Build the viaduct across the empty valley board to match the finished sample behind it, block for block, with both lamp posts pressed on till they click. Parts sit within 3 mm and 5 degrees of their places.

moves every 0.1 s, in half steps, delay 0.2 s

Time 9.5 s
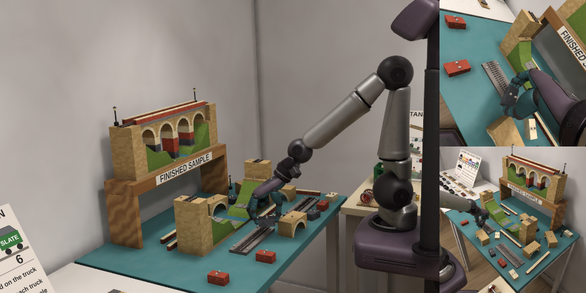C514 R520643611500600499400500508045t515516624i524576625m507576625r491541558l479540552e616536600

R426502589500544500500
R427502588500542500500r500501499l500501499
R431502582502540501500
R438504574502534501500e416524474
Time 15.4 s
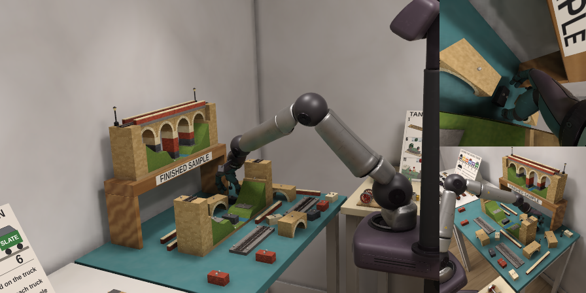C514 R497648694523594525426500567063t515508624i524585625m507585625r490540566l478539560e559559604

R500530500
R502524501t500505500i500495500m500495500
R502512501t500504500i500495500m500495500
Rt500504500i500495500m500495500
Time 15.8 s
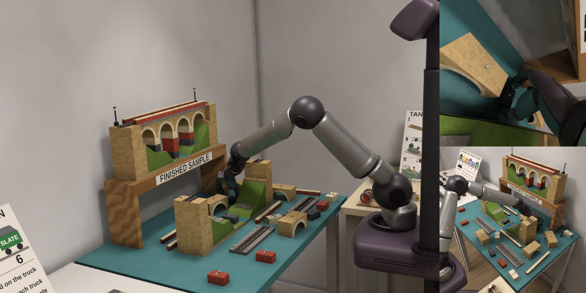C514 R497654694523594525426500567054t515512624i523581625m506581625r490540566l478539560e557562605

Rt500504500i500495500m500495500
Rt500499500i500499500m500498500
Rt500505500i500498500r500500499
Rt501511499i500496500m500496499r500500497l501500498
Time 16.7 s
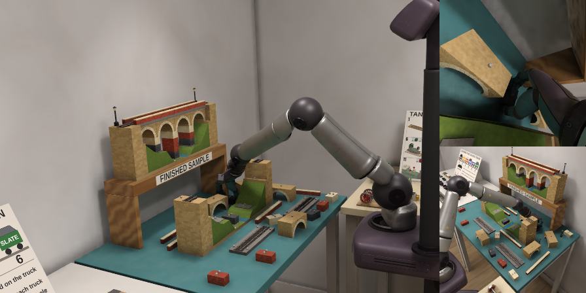C514 R497654694523594525426500567045t515516624i523576625m506576625r490540562l479539557e557562605

R494430492r500500497l500500498
R483422467
R477422442r500501498l500501498
R493436413500496500500
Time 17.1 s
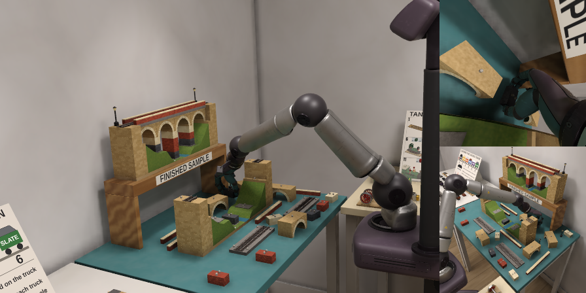C514 R495644692523594525426500567045t515516624i524576625m507576625r490540559l479540554e560558603

R521452399501490498500
R548466398501484498500r499501498l500501498
R562474402500478500500
R564492414500478500500
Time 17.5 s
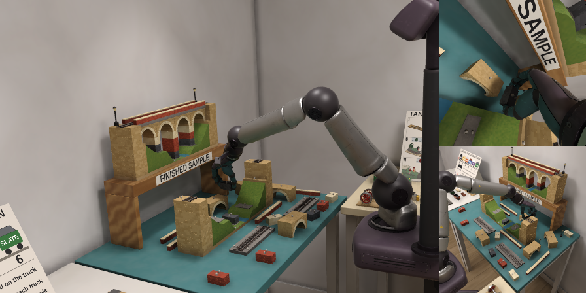C514 R497634676522594527423500564045t515516624i524576625m507576625r490541557l478541552e569551592

R559514425498478499500r500502499
R545536447499484497500
R528550467499486497500
R515550486
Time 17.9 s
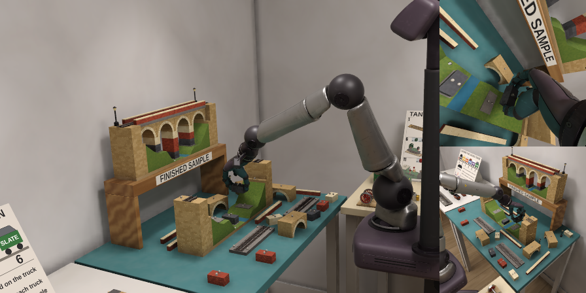C514 R506635663518594529415500553045t515516624i524576625m507576625r490543556l478541551e583544587

R508540496
R504524501
hold
hold
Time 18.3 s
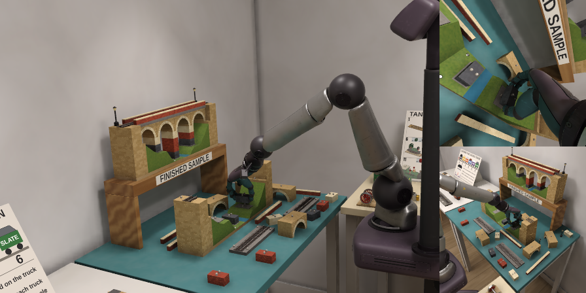C514 R508643661518594530414501550045t515516624i524576625m507576625r490543556l478541551e581545587

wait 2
R502500501
R502504501
R502508501
R502510501
R502512501
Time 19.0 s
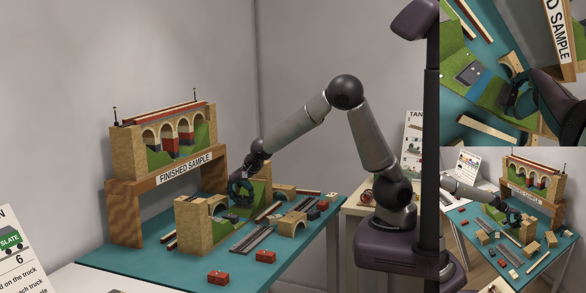C514 R508644661518594530414501550045t515516624i524576625m507576625r490543556l478541551e580546587

R502512501
R502510501
hold
hold
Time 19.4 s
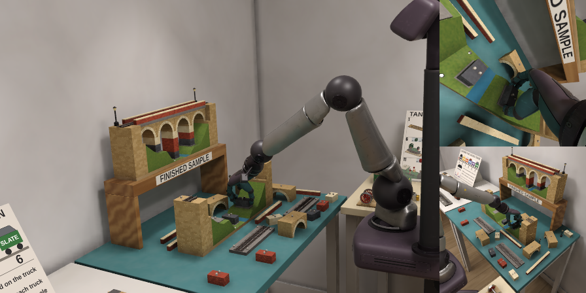C514 R507646661518594530414501550045t515516624i524576625m507576625r490543556l478541551e579546587

R502500501t500513499i500494500m499494499
Rt500505500i500498500m500498500
R502498501t500499500i500501500m500501500
Rt500497500i500503500m501503500
Rt500496500i500505500m500505500
R504496501t500494500i500507500m500508500r500499502l501498502
R502480501502498501500t500497500m500506500r500498506l501498505
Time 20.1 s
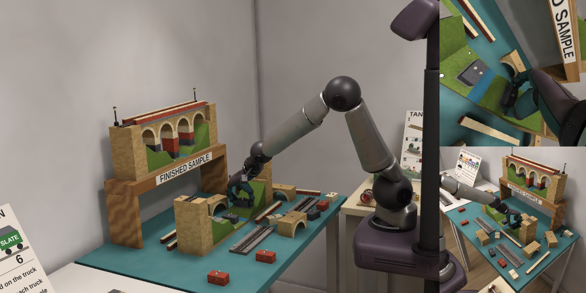C514 R507646661518594530414501550050t515513624i524578625m507578625r490543556l478541551e579546587

R506460502t500497500i500505500m500505500r500499505l501498505
R525444502499490502500r500499503l500499503
R549440504495480503500t500499500r500498504l500500502
R568448505491468503500l500500502
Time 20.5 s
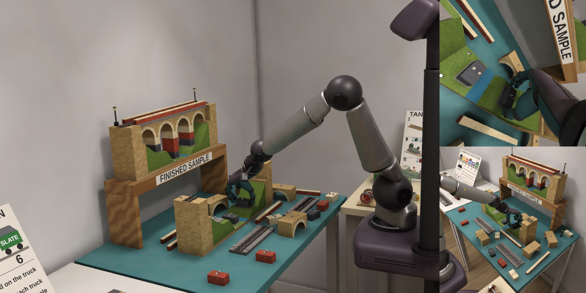C514 R508642661518594530413500550062t515508624i524585625m507585625r490541561l479539556e583544588

R576458506491460503500r500499503
R574464505491456503500r500500502l500500502
R574466505491454503500
R572468505489452501500r500501501
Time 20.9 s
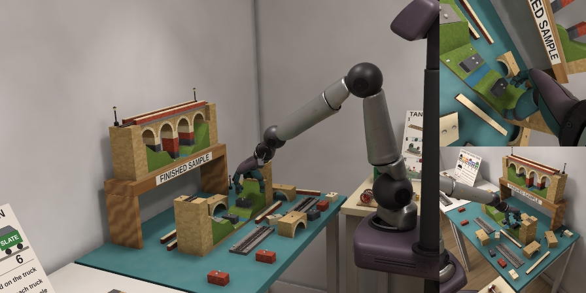C514 R518634662510595529405501532063t515508624i524586625m507586625r490539564l479539558e604537599

R572470505489452501500
R572476505489452501500
R572480505489452501500
R574488505489452501500
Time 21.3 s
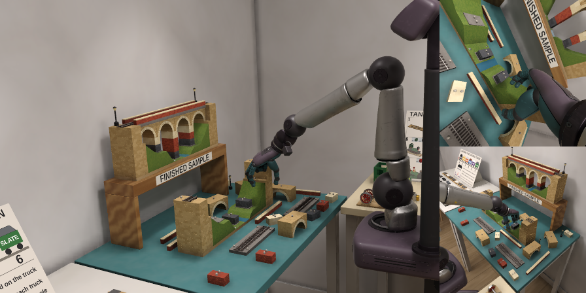C514 R530629662502597525400501505063t515508624i524586625m507586625r490540566l478539559e616536601

R574494505490452499500
R575502508488452498500
R575508508489452496500
R575516508489452494500
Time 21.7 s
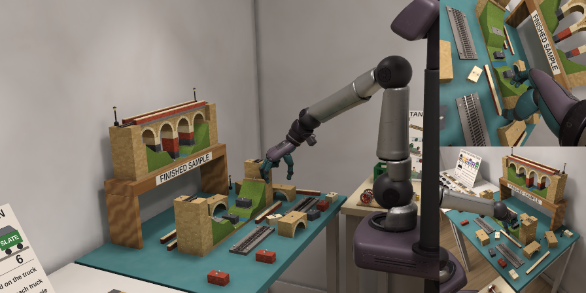C514 R542627663496598519403500477063t515508624i524586625m507586625r490540566l478539559e617536601

R573522507489454494500
R571528507490454492500
R569532508490454492500
R568534505490452491500e437512544
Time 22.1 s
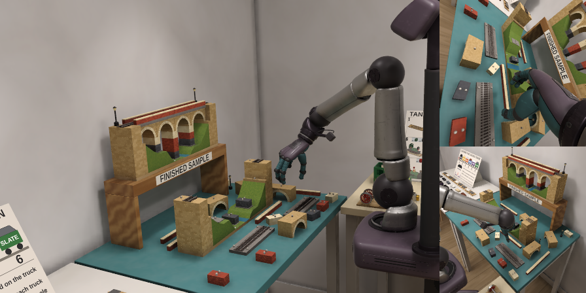C514 R553629663493599512411500454063t515508624i524586625m507586625r490540566l478539559e613536604

R568536505490452491500
R568536505490452491500
R568540505492456491500
R566544505494464492500
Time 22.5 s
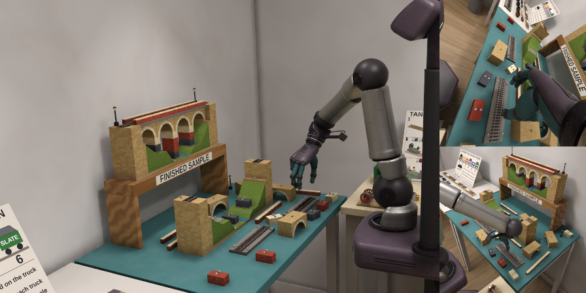C514 R566635664495600504430500429063t515508624i524586625m507586625r490540566l478539559e601538613

R558548502496472492500
R539548502
R521542501499492497500
R508528501
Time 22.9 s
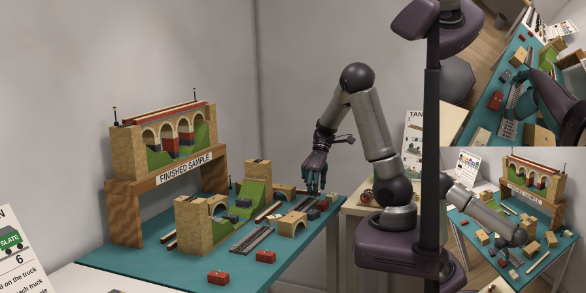C514 R577643665499600500446500416063t515508624i524586625m507586625r490540566l478539559e595541620

hold
hold
hold
hold
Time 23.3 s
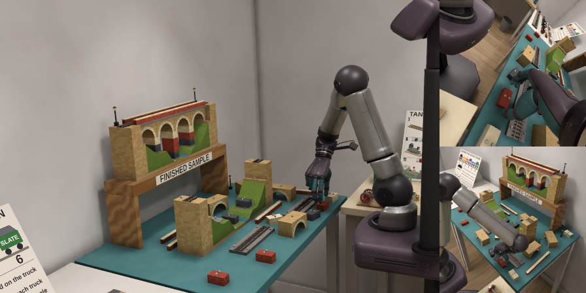C514 R578648665500600500448500414063t515508624i524586625m507586625r490540566l478539559e594542622

hold
R501500498
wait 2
R501508498
R501518498
R501528498
R503530499t500505500i500495500m500495500
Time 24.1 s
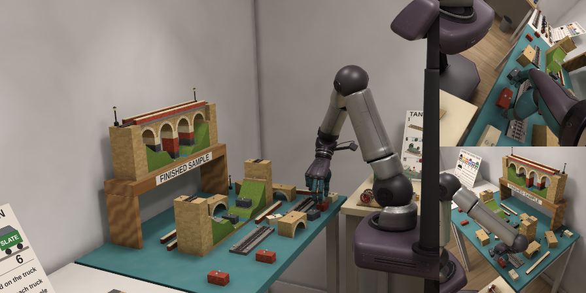C514 R578648665500600500448500414063t515508624i524586625m507586625r490540566l478539559e594542622

R502526501
R503520499i500495500m500495500
R500512500t500504500i500495500m500495500
Rt500504500i500495500m500495500
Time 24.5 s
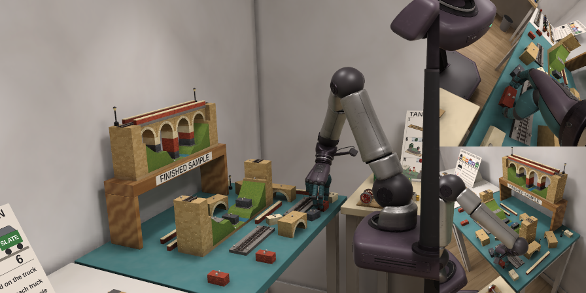C514 R578654665500600500448500414054t515512624i524581625m506581625r490540566l478539559e591544626

Rt500504500i500495500m500495500
Rt500499500i500495500m500495500
R503500499t500503500i500499500m500499500
Rt501509499i500498499m500498499r500500498l501500499
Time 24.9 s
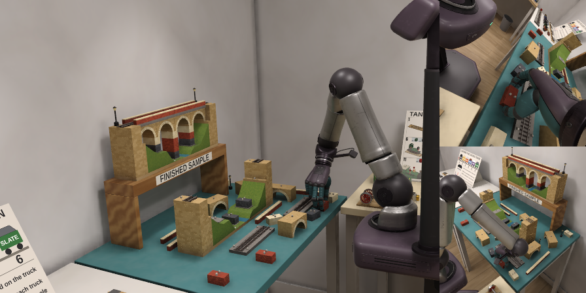C514 R578654665500600500448500414048t515513625i524576625m506576625r490540566l478539559e591544626

Rt501516498i499496499m500496499r500500497l501500497
R503496499t501516498i499494499m500494498
R503482499t501515498i499492499m500492498r500500497l501500497
R500464500500502500500i500491499r500500497
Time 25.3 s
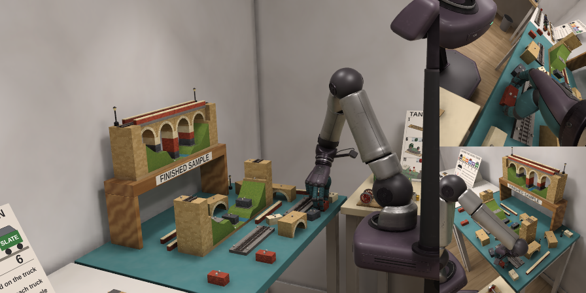C514 R578655665500600500448500414046t515516624i523576625m507577625r490540563l479539557e591544626

R488442498500512500500l500501498
R475428498500522500500r500500497l500500498
R461424496500534500500
R453430497500540500500i499492499r500501497l500501498
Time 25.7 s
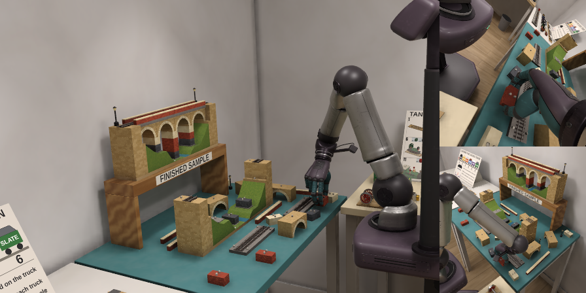C514 R576646665500600500443500418045t515516624i524576625m507576625r491540560l479540554e595541621

R446440497500546500500
R442446498500548500500
R439450495499548502500r499501499l500501499
R437452494499546502500
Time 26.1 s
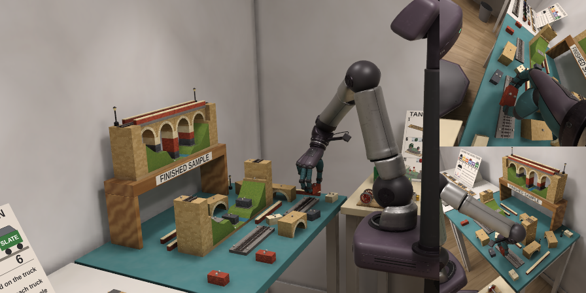C514 R567635665501600500424501435045t515516624i524576625m507576625r491541557l479541552e602538613

R434456495499546502500
R434460497502546501500r500501499l500501499
R432466496502548501500
R428470495502548501500
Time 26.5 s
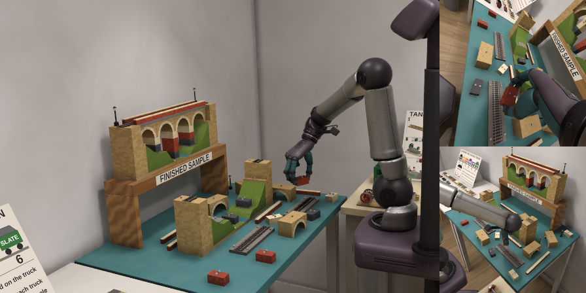C514 R556628664500600500409500458045t515516624i524576625m507576625r490542557l478542551e608537606

R426476495499548502500
R424482494499548502500
R423490496501548503500
R423498496502546501500
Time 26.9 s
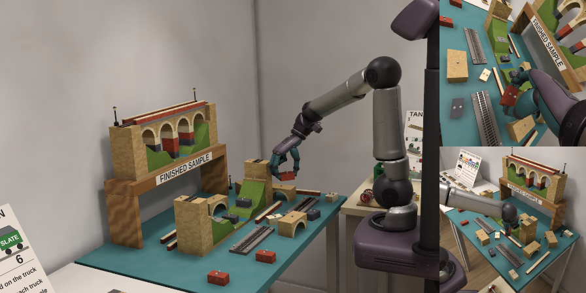C514 R543623663500600500401500485045t515516624i524576625m507576625r490542556l478542551e612536603

R423506496502546501500
R424514494500546500500
R426520495500548500500
R426522495501548503500e458506494
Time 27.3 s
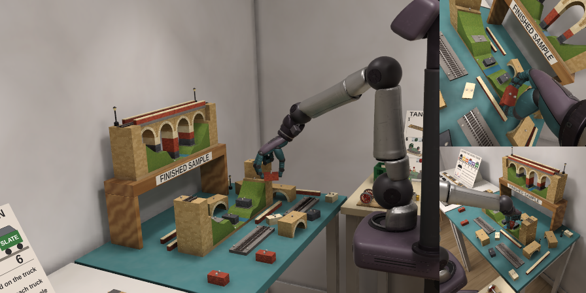C514 R530624662501600500401501513045t515516624i524576625m507576625r490542556l478542551e611536603

R423526496501546503500
R422528495501544503500
R427534497500536500500
R440540497500526500500
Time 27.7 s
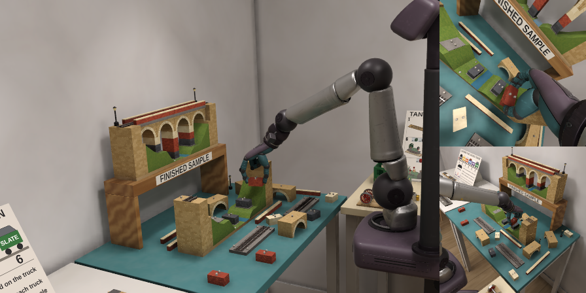C514 R516629662500600500408500540045t515516624i524576625m507576625r490542556l478542551e602537602

R463542498
R484538499
R498524499
R502512501
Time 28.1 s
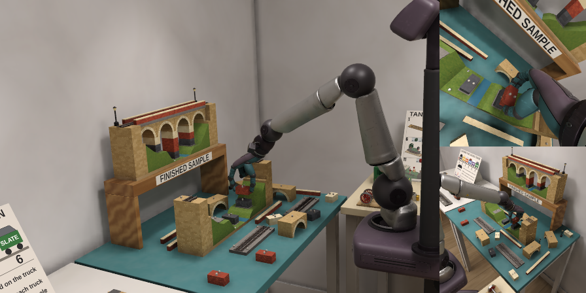C514 R508636661500600500413501550045t515516624i524576625m507576625r490542556l478542551e592540601

hold
hold
hold
hold
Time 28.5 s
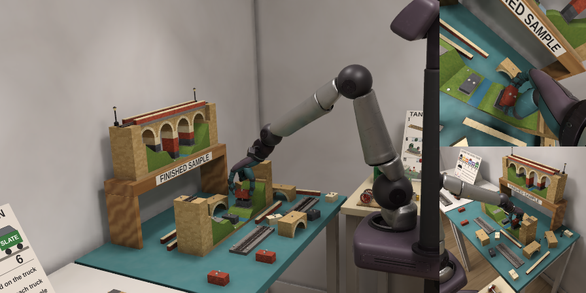C514 R508637661500600500413500550045t515516624i524576625m507576625r490542556l478542551e591540601

R504500501500502500500
R503504503497502501500
R503508503
R502510501
R502512501
R502512501
hold
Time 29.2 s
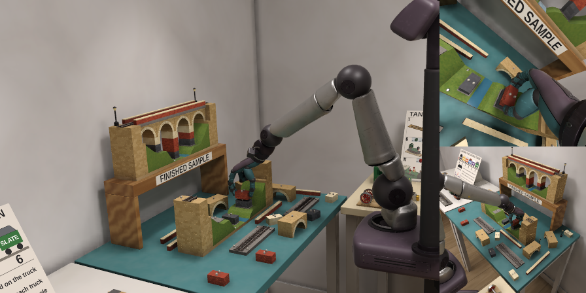C514 R508639662500600499414500551045t515516624i524576625m507576625r490542556l478542551e590541602

hold
hold
hold
hold
hold
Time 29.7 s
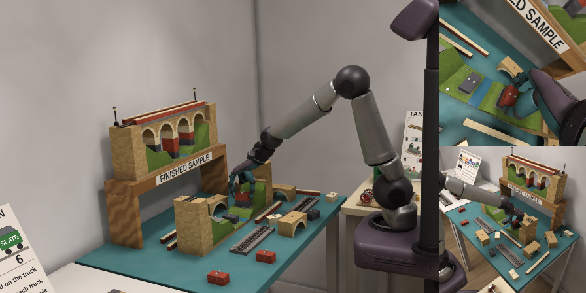C514 R508640662500600499414500551047t515515624i524576625m507576625r490543556l478542551e590541602

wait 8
Rt502512498i499494499m499494499r500501500
R503500499t501505500i500498500m500498500
Rt500499500i500501500m500501500r500499500
Rt500497500i500503500m500503500r500499500
Rt500496500i500505500m500505500
R502494501t500494500i500508500m500508500r500499502l500499501
R502478501t500496500i500506500m500505500r500499506l501498505
R504460501t500497500i500504500m500504500r500499505l500498504
R520442504500496500500l501498506
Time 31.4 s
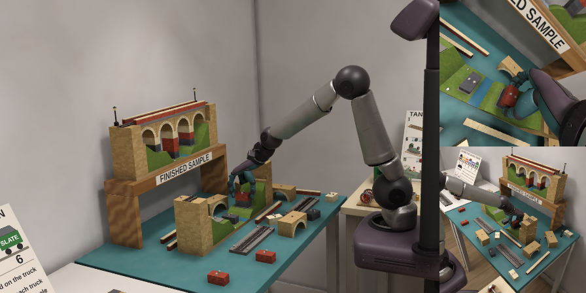C514 R508640662500600499414501551059t515510625i524583625m507583625r490541557l478541551e590541602

R541432511500488500500r500500502
R565428519500476500500r500500502l501499504
R582430525500466500500r500500502l500500502
R589434525500458500500r500500502
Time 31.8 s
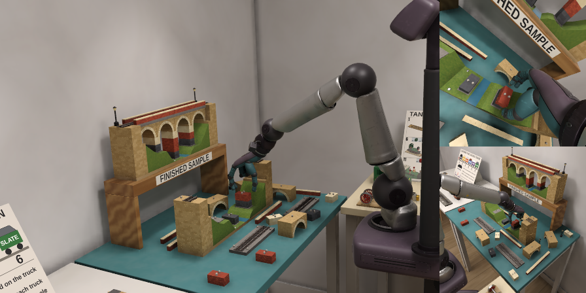C514 R511630663500600499412500547063t515508625i524585625m507585625r490541562l479539558e599538602

R587436524500454500500r500500502
R585438524500452500500r500500502
R587442524500452500500
R592452526500452500500
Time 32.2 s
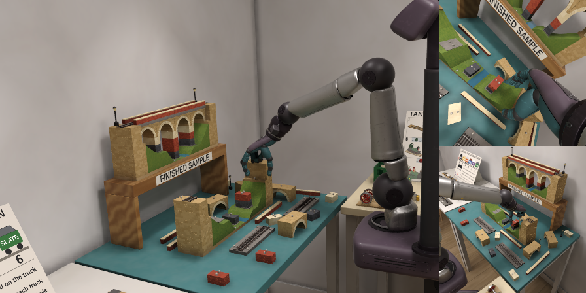C514 R526619667500600499403500525063t515508625i524585625m507585625r490541565l479539559e610536603

R598462528500452500500
R600480529500452500500
R602496529498452499500
R602516529498452499500
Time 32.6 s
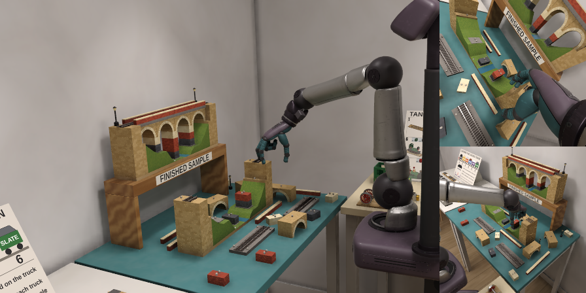C514 R542611671500600500400500496063t515508625i524585625m507585625r490541566l479539559e612536603

R598532528499452497500
R592546526501452498500
R589556525501452498500
R583566523498452499500
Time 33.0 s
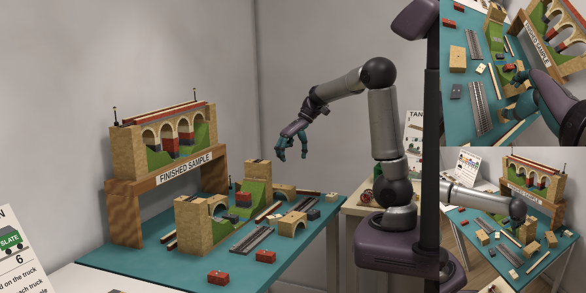C514 R559614676500600500405500468063t515508625i524585625m507585625r490541566l479539559e606537609

R579570522498452499500e446524568
R577572523498452499500
R575572521500452500500
R575572521500456500500
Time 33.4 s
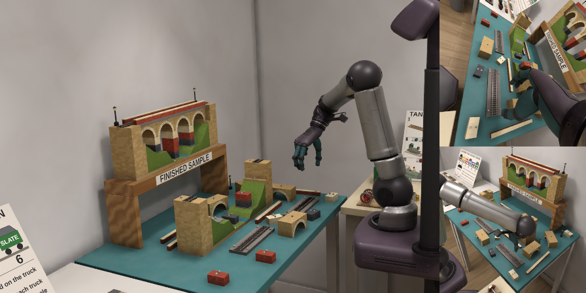C514 R573625680500600500418500442063t515508625i524585625m507585625r490541566l479539559e598541620

R573572520500460500500
R564568517500472500500
R550564514501482498500
R531554508501490498500
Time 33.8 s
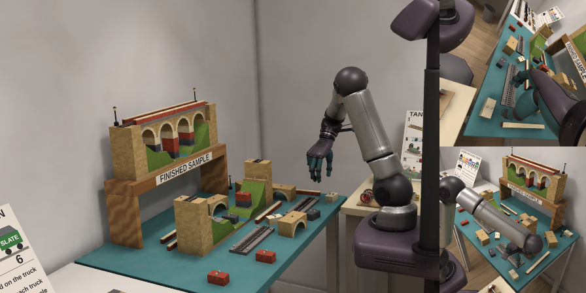C514 R585637684500600500436499423063t515508625i524585625m507585625r490541566l479539559e594546632

R516544503
R506526500
R503512499
R501502498
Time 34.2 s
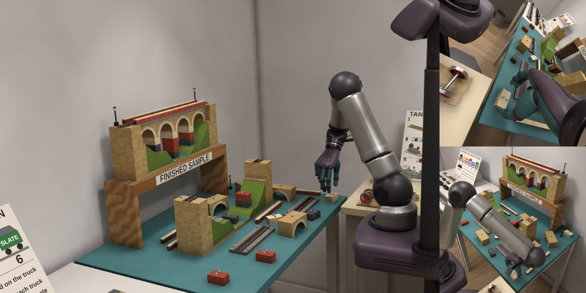C514 R591647686500600500441500420063t515508625i524585625m507585625r490541566l479539559e592549638

hold
hold
R501508498e491504503
R501518498e489508509
R501528498e487512513
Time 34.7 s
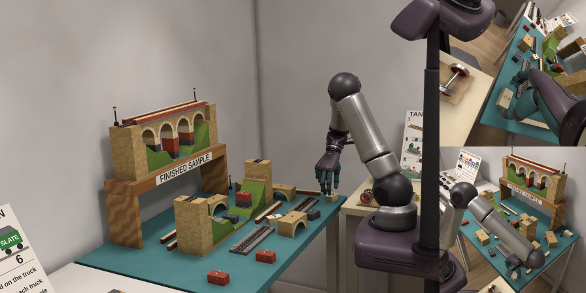C514 R591648685500600500441500420063t515508625i524585625m507585625r490541566l479539559e592549638

R502530501t500505500i500495500m500495500
R502526501
R503520499i500495500m500495500
R501512498t500504500i500495500m500495500
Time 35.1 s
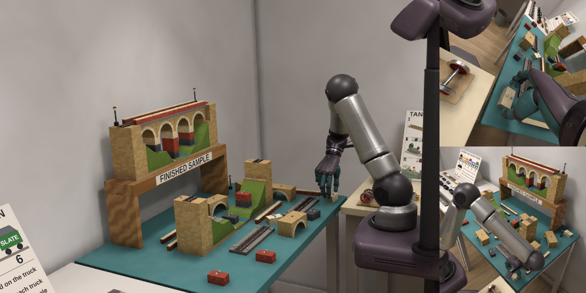C514 R591652686500600500441500420058t515510625i524583625m507583625r490541566l479539559e590551640

Rt500504500i500495500m500495500
Rt500504500i500495500m500495500
Rt500499500i500498500m500498500
Rt500505500i499498500
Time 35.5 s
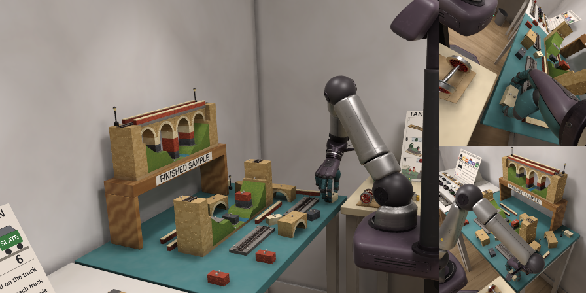C514 R590654685500600500441500420048t515514625i524577626m507577625r490541566l479539559e590552641

Rt500511499i499496499m499496499r500500497l500500498
Rt501516498i499494499m499494499l501500497
R503496499m500494498r500500497
R503482499t501515497i500491499m500492498r500500497l501501497
R501464498502502501500
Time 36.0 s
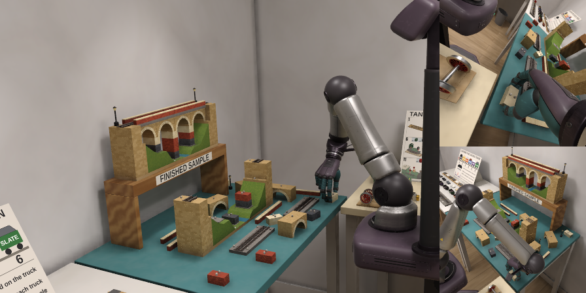C514 R590654686500600500441500420046t515516625i523576625m506576625r490540563l479539557e590552641

R489442488502508501500r500500497l500500498
R476428477500516500500i499492499r500500497l500500498
R458428461500528500500
R445438450499538502500t501516498r499501497l500501498
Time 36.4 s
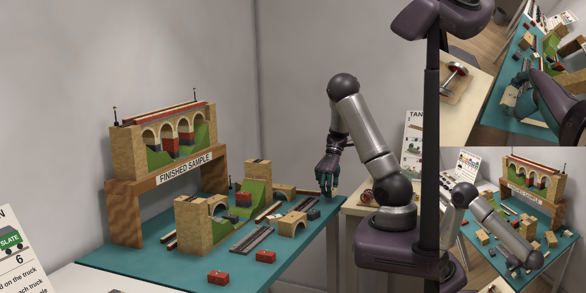C514 R589646684500600500437500422045t515515624i524575625m506576625r491540559l479540554e592548635

R435450441499544502500
R432460438499546502500
R429466441500546500500r500501499l500501499
R428470445500546500500
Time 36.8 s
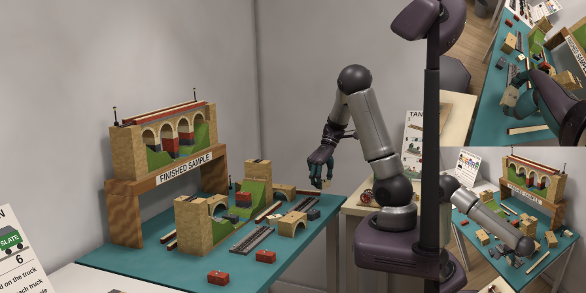C514 R578637675500600500421500439045t515515624i524576625m506576625r490541557l478541552e599540620

R421472451499546502500
R418472456499546502500r500502499
R415472464499546502500
R413472469500546500500
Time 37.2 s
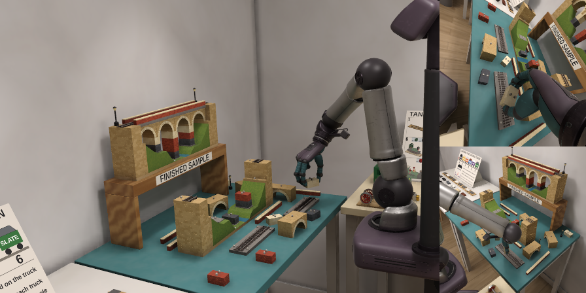C514 R565632666500600500407500463045t515515624i524576625m506576625r490542556l478541551e609537607

R411474477502546501500
R409474483501548503500
R407476488501548503500
R406476492499548502500
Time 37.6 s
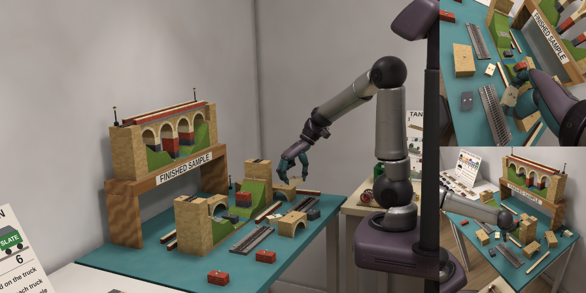C514 R549628662501600500401501490045t515515624i524576625m506576625r490543556l478541551e616536601

R406478497500546500500
R406478498500546500500
R405480500502546501500
R403484502501546503500
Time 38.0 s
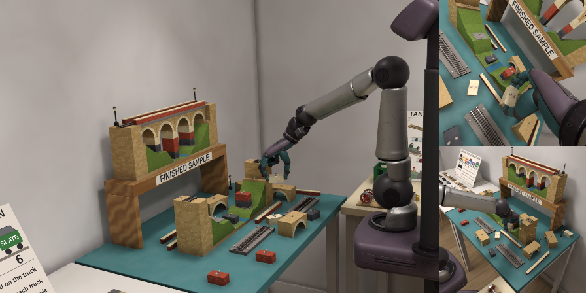C514 R535625661501600500401501515045t515515624i524576625m506576625r490543556l478541551e617536601

R401494501501544503500
R403502500501540503500e427508499
R418522500499530502500
R439536499500518500500
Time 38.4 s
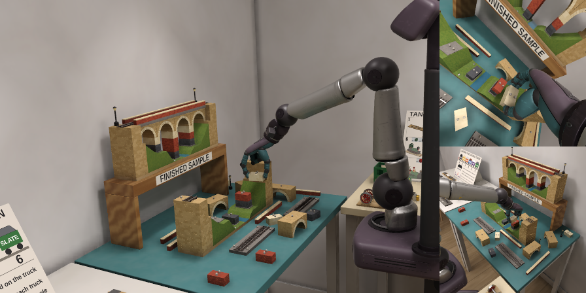C514 R516623661500600500410500543045t515515624i524576625m506576625r490543556l478541551e607537603

R468544502500510500500
R487540502
R500526500
hold
